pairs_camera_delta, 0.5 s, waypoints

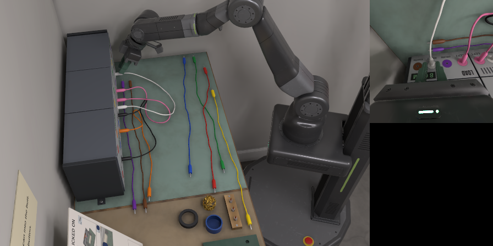R -238 -208 1562, -49 61 62, 13 75 -64, 21. Base. Camera 1130, -1 -64 -77

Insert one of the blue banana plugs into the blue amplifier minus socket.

position x=+81 y=-41 z=-3 rotation rx=+0.4 ry=+18.3 rz=+21.5 | base forward=+0 left=+0 turn_left=+0.0
